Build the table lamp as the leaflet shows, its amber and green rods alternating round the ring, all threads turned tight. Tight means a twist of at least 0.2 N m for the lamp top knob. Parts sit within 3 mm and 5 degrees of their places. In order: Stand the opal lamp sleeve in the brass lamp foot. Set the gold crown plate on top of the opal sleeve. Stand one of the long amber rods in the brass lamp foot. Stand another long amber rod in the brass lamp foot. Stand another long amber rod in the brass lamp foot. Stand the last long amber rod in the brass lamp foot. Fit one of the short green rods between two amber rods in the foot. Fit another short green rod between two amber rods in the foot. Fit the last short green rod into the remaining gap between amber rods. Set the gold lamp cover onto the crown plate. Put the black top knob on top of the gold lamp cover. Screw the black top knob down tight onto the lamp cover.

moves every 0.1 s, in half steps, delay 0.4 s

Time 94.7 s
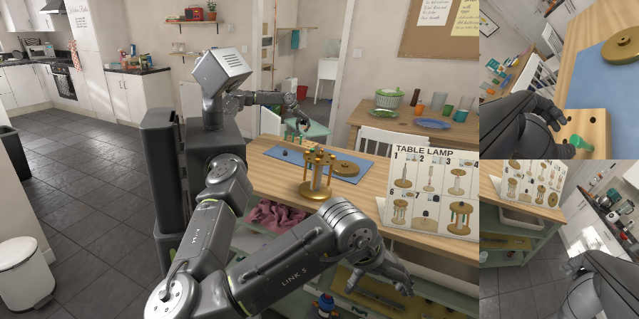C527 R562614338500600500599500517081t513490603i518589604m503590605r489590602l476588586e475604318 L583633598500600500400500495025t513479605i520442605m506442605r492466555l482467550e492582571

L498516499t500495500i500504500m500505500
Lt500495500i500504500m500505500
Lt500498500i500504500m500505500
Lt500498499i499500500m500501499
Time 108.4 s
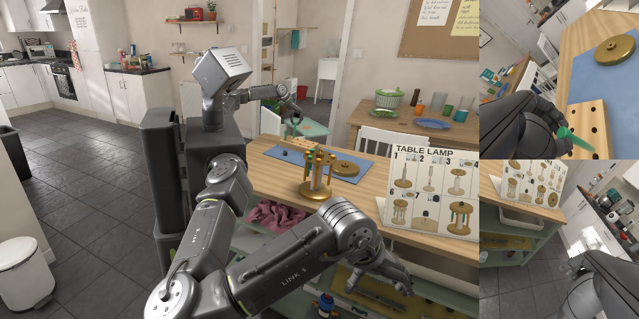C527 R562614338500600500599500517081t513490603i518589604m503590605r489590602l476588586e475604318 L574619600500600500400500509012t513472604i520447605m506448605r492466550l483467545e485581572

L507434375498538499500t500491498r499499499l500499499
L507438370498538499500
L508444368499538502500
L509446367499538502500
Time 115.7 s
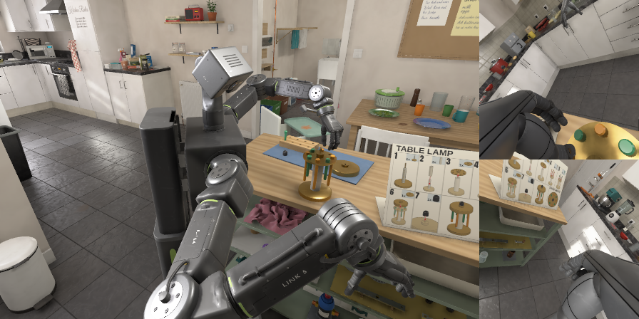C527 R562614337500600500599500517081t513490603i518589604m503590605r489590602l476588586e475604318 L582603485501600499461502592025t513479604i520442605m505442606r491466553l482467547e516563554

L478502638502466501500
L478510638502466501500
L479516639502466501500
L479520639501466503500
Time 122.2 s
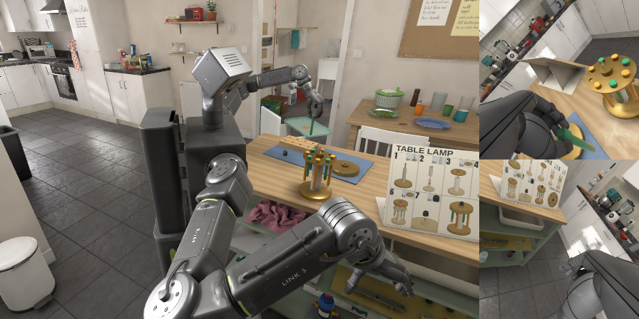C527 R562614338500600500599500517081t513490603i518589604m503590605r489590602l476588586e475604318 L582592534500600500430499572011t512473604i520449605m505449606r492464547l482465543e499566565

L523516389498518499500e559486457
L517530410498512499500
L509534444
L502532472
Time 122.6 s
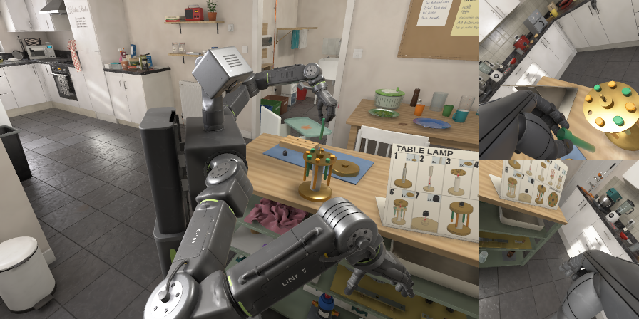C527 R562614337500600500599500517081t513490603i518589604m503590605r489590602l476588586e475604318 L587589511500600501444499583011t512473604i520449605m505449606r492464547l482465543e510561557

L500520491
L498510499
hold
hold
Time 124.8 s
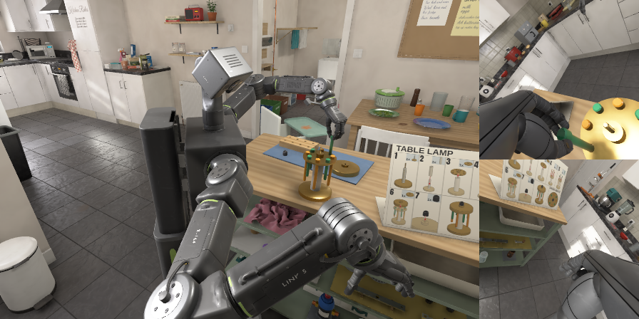C527 R562614337500600500599500517081t513490603i518589604m503590605r489590602l476588586e475604318 L590601496503600499450502587011t512473604i520449605m505449606r492464547l482465543e515564555

L496558503t500498500i500501500m500501500
L497540501t501500500i500499500m500499500
L497522501t501501500i500498500m500498500
Lt500501500i500498500m500498500
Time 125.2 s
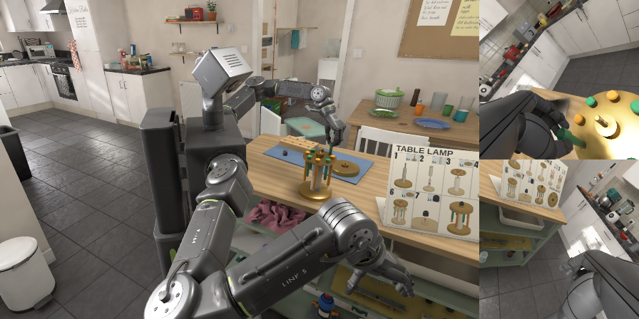C527 R562614337500600500599500517081t513490603i518589604m503590605r489590602l476588586e475604318 L590610496503600499450502587012t512473604i520449605m505449606r492464547l482465543e516567557

Lt500502500i500497500m500497500
Lt500503500i500497500m500497500
Lt500504500
Lt500504500
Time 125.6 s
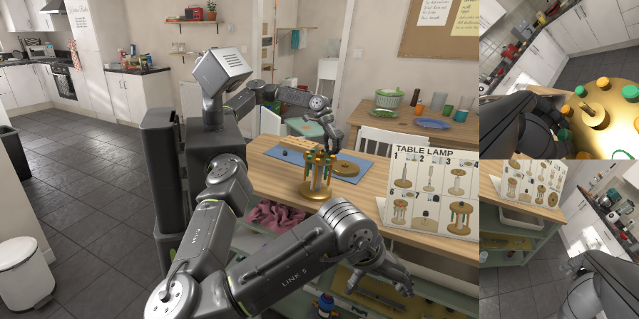C527 R562614337500600500599500517081t513490603i518589604m503590605r489590602l476588586e475604318 L590617496503600499450502587015t512475605i520448606m505448606r492464547l482465543e516570557

Lt500504500
Lt501497500i500505499m500505499r500502508l501502507
Lt500495500i500506499m500506499
Li500506500m500506500
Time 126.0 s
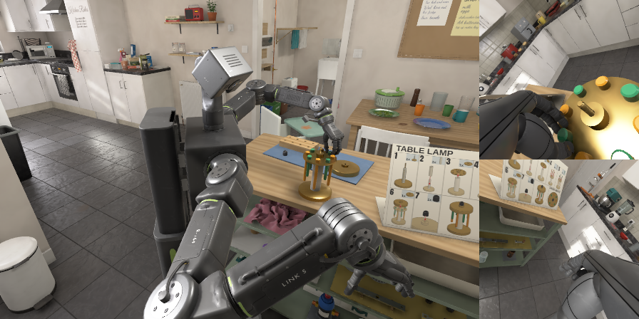C527 R562614337500600500599500517081t513490603i518589604m503590605r489590602l476588586e475604318 L590617496503600499450502587019t512476604i520445606m505445606r492464547l482465543e516570557

Lt500496500i500504500m500505500
Lt501498500i499500500m500501500
Lt501494498i499502499m500502498r500500499l500500499
Lt501490497i499503498m500503497r500500497l500500498
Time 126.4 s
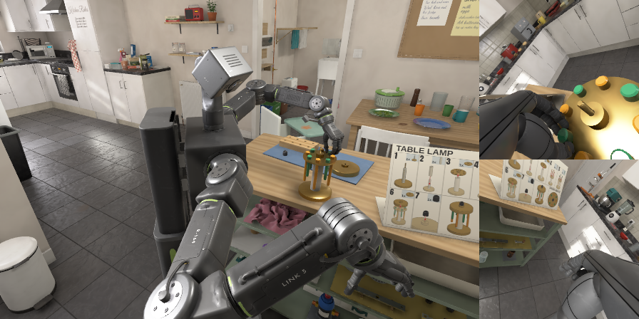C527 R562614337500600500599500517081t513490603i518589604m503590605r489590602l476588586e475604318 L590617496503600499450502587014t512476604i520449605m505449605r492466554l483467549e516570557

hold
Li499505499m500505499l500500498
Lm500505499r500500498l501500498
Lr500500498
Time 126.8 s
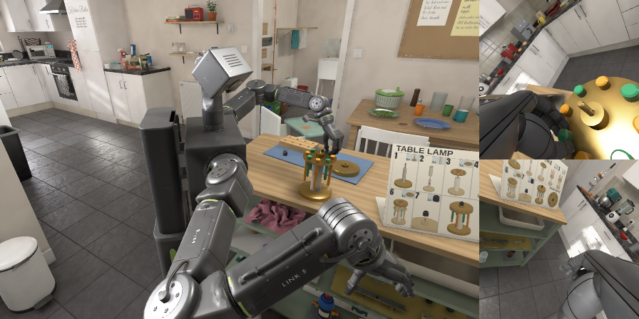C527 R562614337500600500599500517081t513490603i518589604m503590605r489590602l476588586e475604318 L590617496503600499450502587012t513474604i520450605m505450605r492466554l482467549e516570557

Lr500500498l500500498
hold
L499500497r500500498l500500498
L500500496
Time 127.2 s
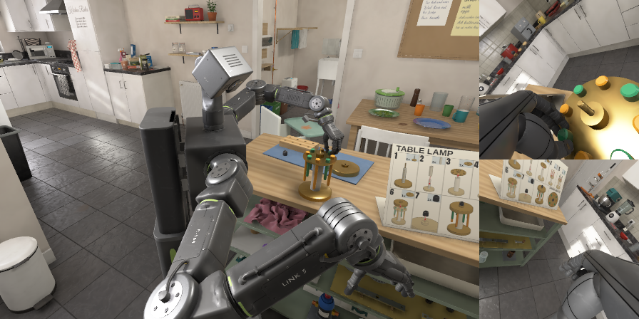C527 R562614337500600500599500517081t513490603i518589604m503590605r489590602l476588586e475604318 L590617496503600499450502587012t513474604i520450605m505450605r492466551l483467546e516570557

hold
Lt500494499i500503499m500503499
Lt500498500i500501500m500501500
Lt500501500i500499500m500499500r500500501l500500501
Lt500501500i500498500m500498500
Lt500502500i500497500m500498500
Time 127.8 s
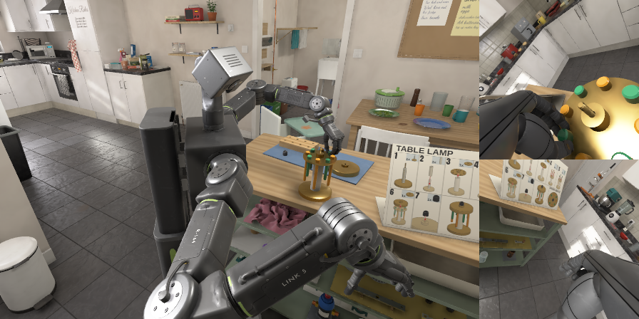C527 R562614337500600500599500517081t513490603i518589604m503590605r489590602l476588586e475604318 L590617496503600499450502587012t512475604i520450605m505451605r492467549l482467544e517570557

Lt500502500i500497500m500497500
Lt500503500i500497500
Lt501503500
Lt501503500m500499500
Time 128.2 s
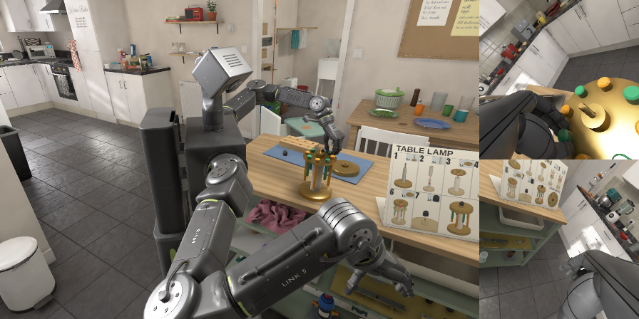C527 R562614337500600500599500517081t513490603i518589604m503590605r489590602l476588586e475604318 L590617495503600499450502587015t512476604i520448606m505449606r492467550l482467545e517570557

hold
Lt500503500
hold
Lt500502500
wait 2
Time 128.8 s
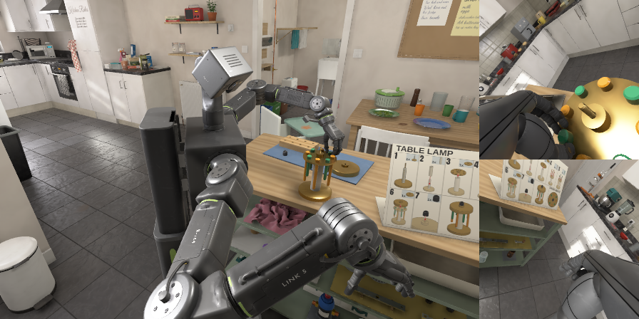C527 R562614337500600500599500517081t513490603i518589604m503590605r489590602l476588586e475604318 L590617495503600499450502587020t513479604i520446606m505446606r492467550l482467545e517570557

L497490501
L499476502
L499456502t500499500i500498500m500498500r500500501l500500501
L504444506t500501501i500495500m500494500r500500502e500476491
L514446522500494500500t500507501i500490500m500489500l500500501
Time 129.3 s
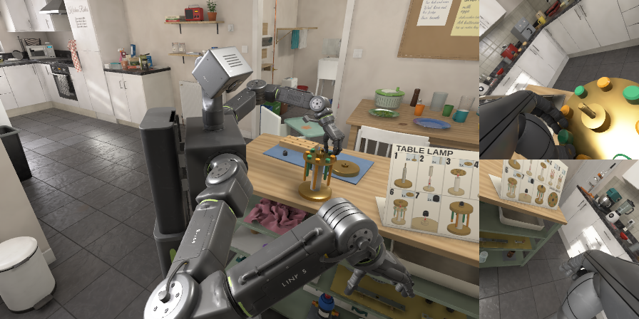C527 R562614337500600500599500517081t513490603i518589604m503590605r489590602l476588586e475604318 L590617495503600499450502587022t513480604i520446606m505446606r492467550l482467545e517570557

L531460542500488500500t500498500i500501500m500500499r500500505l500500504
L551484565500478500500t500494499i500505499m500505499r500500504
L565508582501468503500t501491499i499508499m500508499r500500501l500500501
L574530591501458503500t500497500i500501500m500502500r500499500l500500501
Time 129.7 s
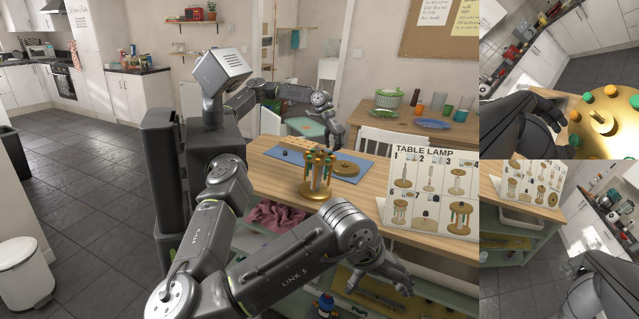C527 R562614337500600500599500517081t513490603i518589604m503590605r489590602l476588586e475604318 L591609497503600499450502586029t512482605i520441606m506441606r492467552l482467546e516567556

L577546597502452501500t500506500i500493500m500493500e520514490
L575558597502450501500t500511501i500489501m500489501r500500501e524518487
L575566594500450500500t500510500i500491500e530522484
L572578590500450500500m500495500
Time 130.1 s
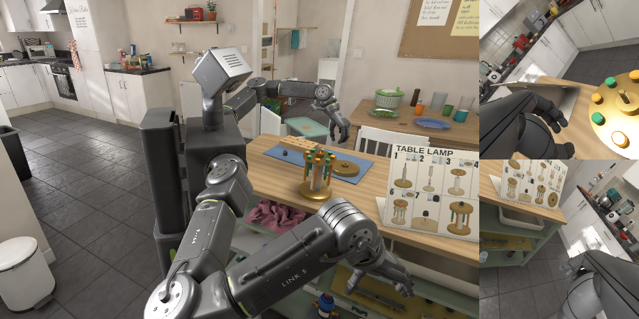C527 R562614337500600500599500517081t513490603i518589604m503590605r489590602l476588586e475604318 L599608507502600499439502579019t513476604i520446605m505445605r492467555l482467549e518567555

L567586586503450499500i500498500
L561596576503452499500
L552600567503454499500
L540600550501462498500
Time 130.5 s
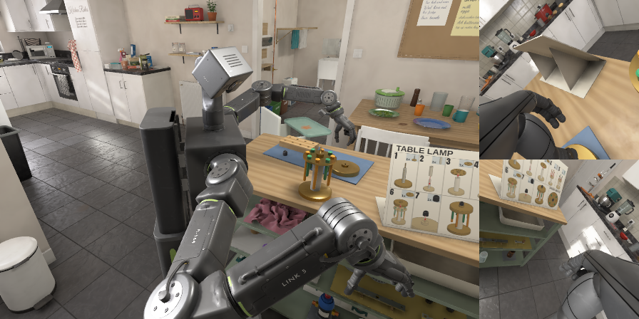C527 R562614337500600500599500517081t513490603i518589604m503590605r489590602l476588586e475604318 L614620524500600499417501556039t513487604i520435605m506435605r492466555l482467550e523572552

L525592535501472498500
L515572520e519532483
L506550510501492498500e515522487
L500528504
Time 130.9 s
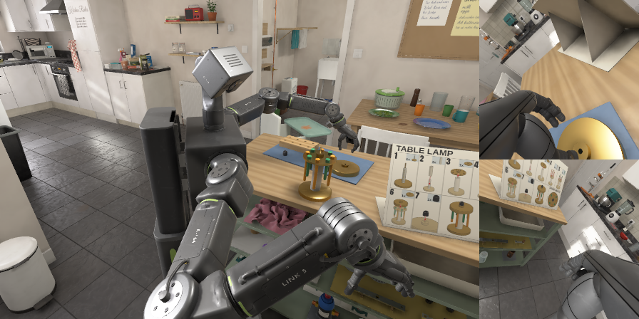C527 R562614338500600500599500517081t513490603i518589604m503590605r489590602l476588586e475604318 L623634535499600499406500535041t513487604i520434606m506434605r492467555l482467550e528577549

hold
hold
hold
hold
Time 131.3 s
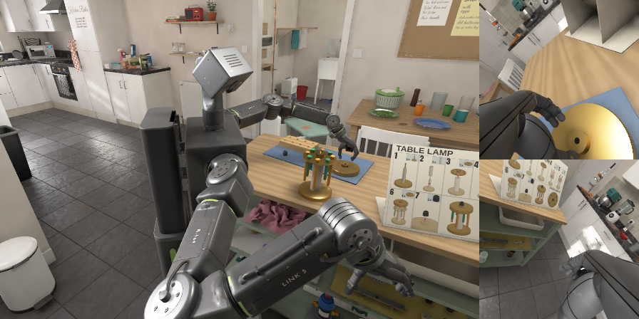C527 R562614337500600500599500517081t513490603i518589604m503590605r489590602l476588586e475604318 L626646538500600500403500526041t513487604i520434606m506434605r492467555l482467550e532584546

L498506499
L499512497
L497526496
L497534496t500497500i500503500m500502500
L496534498t500495500i500506500m500505500
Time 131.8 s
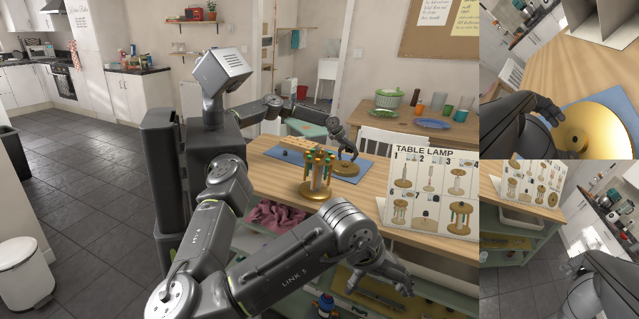C527 R562614337500600500599500517081t513490603i518589604m503590605r489590602l476588586e475604318 L626647538500600500403500525041t513487604i520434606m506434605r492467555l482467550e532584546

L498526499t500495500
L497516501t500496500i500506500m500505500
Lt500496500i500506500m500505500
Lt500501500i500506500m500505500
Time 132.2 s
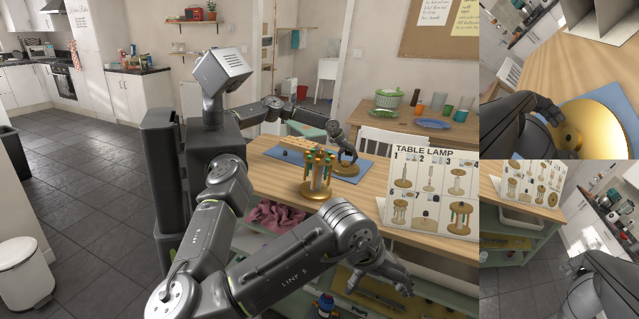C527 R562614337500600500599500517081t513490603i518589604m503590605r489590602l476588586e475604318 L626652538500600500403500525037t513485604i520437606m506436605r492467555l482467550e533587546

Li500506500m500505500
Li500501499m500502500
Lt501487498i499506498m500503499r500500499
L497492501t502475494i498510497m499507497r500500498l500500498
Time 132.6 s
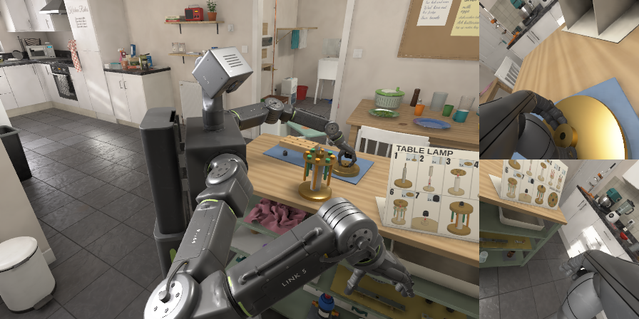C527 R562614337500600500599500517081t513490603i518589604m503590605r489590602l476588586e475604318 L626654538500600500403500525028t513483604i520442606m506442605r492467555l482467550e533588546

L497476501t503468489i498515495m499512495r500500497l501500498
L496450498500502500500i498516495
L493422497500504500500i498518494m500514494r500500498l501499498
L482394487500510500500i497519494r500500498e482442514
L473376478500518500500r500500498l500500498e472432516
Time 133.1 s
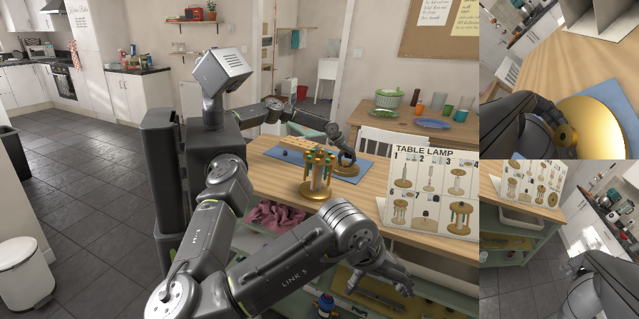C527 R562614337500600500599500517081t513490603i518589604m503590605r489590602l476588586e475604318 L626654538500600500403500525025t513482604i520444605m505444605r492466554l482467549e533588546

L461370466500526500500
L451372454500530500500i498518494r499500498l500500498
L440378444500532500500
L432384438499534502500
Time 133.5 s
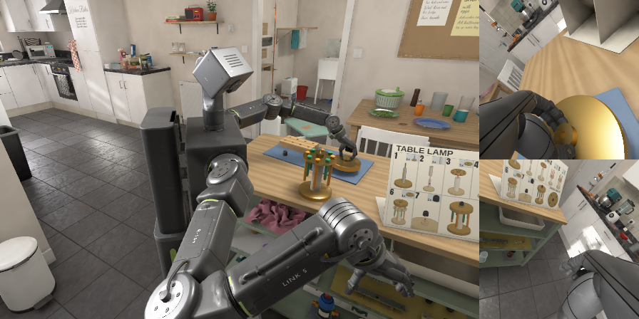C527 R562614338500600500599500517081t513490603i518589604m503590605r489590602l476588586e475604318 L625640537500600500404500529024t512480604i520444606m505444605r492466551l483466546e529579548

L427392431499534502500t504471489r500499498l500499498e459450516
L420400426499534502500e458452513
L416408421499532502500e462456510
L411414417499532502500e462464510
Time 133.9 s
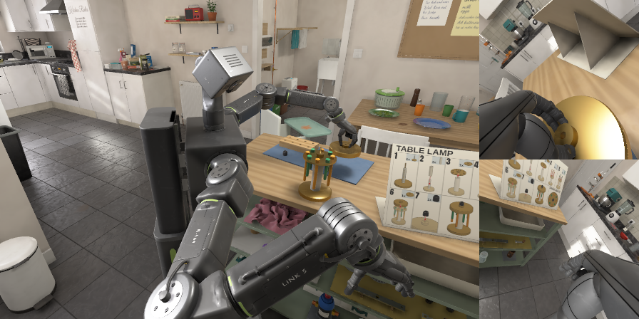C527 R562614338499600500599500517081t513490603i518589604m503590605r489590602l476588586e475604318 L617620529501600500410500544024t512480604i521444606m506444605r492467549l482466545e522570552

L409424413499534502500e465468508
L405434412499534502500r500499500l500499500e468472507
L404450409499532502500e472478507
L407470413499528502500e478482505
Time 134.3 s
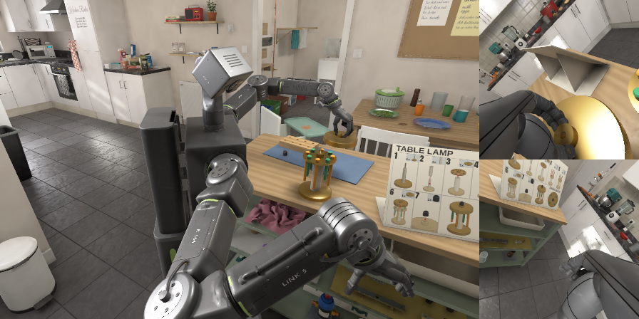C527 R562614338499600500599500517081t513490603i518589604m503590605r489590602l476588586e475604318 L604603516500600500420500561023t512480604i521444606m506444605r492466548l482465543e515562555

L420498426499522502500e481492506
L437520443497514501500t505471489r500499499e488500507
L461532466497508501500e495506506
L479532483
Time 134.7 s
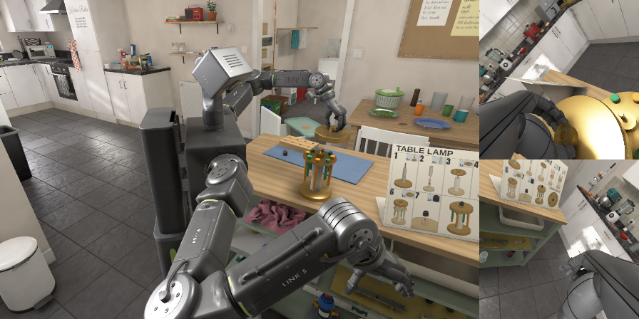C527 R562614337500600500599500517081t513490603i518589604m503590605r489590602l476588586e475604318 L588593501500600501433500574023t512480604i521444606m506444605r492465547l482465543e510558556

L490522493
hold
hold
L497498501
